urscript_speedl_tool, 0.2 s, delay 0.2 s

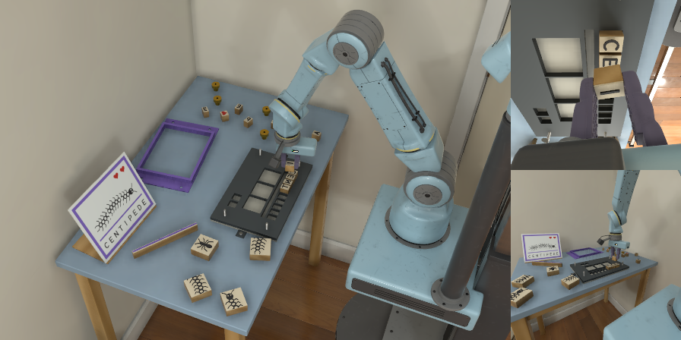R 84 1251 1242, 0 100 0, 98 0 -18, 23. Base. Camera 1331, 0 72 70, 100 0 0

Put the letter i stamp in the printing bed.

speedl(in_tool([-0.058, 0.001, 0.050, 0.00, 0.01, 0.21]), a=5)
rq_move(255)
set_base([0.000, 0.000, 0.00])
